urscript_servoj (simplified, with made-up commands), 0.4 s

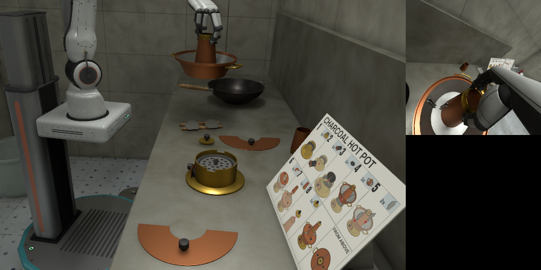R joints -44 2 89 -69 102 54, 512 258 387, 1 1 -100, 78 -63 0, 66, tips 22 23 177, 34 110 178, 8 110 178, -15 61 79, -31 59 72. Torso joints 475. Base. Camera 722 -1215 593, -13 90 -41, 99 16 4
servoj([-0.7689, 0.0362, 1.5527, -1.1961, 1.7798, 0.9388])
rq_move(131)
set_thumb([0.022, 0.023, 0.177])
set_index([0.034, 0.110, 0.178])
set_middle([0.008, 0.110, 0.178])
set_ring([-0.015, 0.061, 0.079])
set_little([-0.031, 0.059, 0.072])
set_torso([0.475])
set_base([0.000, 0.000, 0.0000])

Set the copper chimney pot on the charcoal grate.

servoj([-0.5972, 0.0238, 1.5515, -1.2787, 1.9050, 0.9555])
rq_move(159)
set_thumb([0.025, 0.062, 0.168])
set_index([0.032, 0.090, 0.175])
set_middle([0.008, 0.091, 0.173])
set_little([-0.030, 0.059, 0.073])
